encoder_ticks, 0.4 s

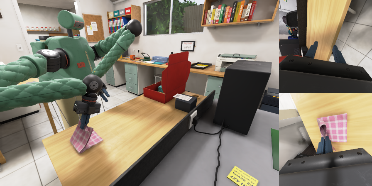R joints 67 76 -72 127 -105 112 70, 555 -481 88, -14 -36 -92, 34 86 -39, 2. L joints 114 -9 -128 142 29 -91 57, 445 -145 70, 79 -31 -53, -49 20 -85, 50. Torso joints 575. Base. Camera 1003 -838 468, -36 85 -39, 92 38 -2
2809,2911,1233,3490,853,3317,2843,2,3350,1940,588,3664,2383,1014,2692,50,575,0,0,2048

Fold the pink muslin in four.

2953,2849,1030,3475,835,3363,2906,3,3287,1925,561,3674,2320,906,2697,50,576,0,0,2048
